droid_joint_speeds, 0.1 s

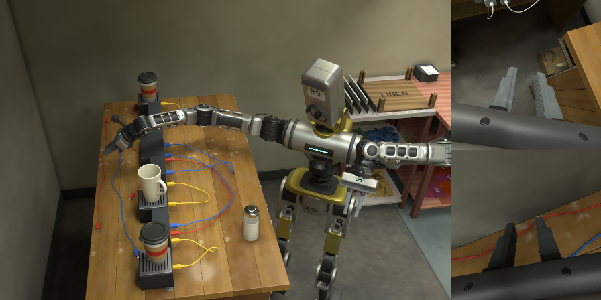R joints 112 85 -98 58 -130 65 46, 390 -815 1171, 27 -72 -64, -94 -35 0, 26. L joints 144 48 -110 112 -83 79 62, 463 195 1286, 62 1 -78, 1 -100 0, 24. Torso joints 474. Base. Camera 1650 272 2411, -72 -32 -61, -40 92 0

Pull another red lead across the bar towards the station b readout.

[-0.42, -0.24, -0.15, -0.63, 0.35, -0.59, -0.03, 0.77, 0.00, 0.00, 0.00, 0.00, 0.00, 0.00, 0.00, 0.78, 0.000, 0.000, 0.000, 0.00]
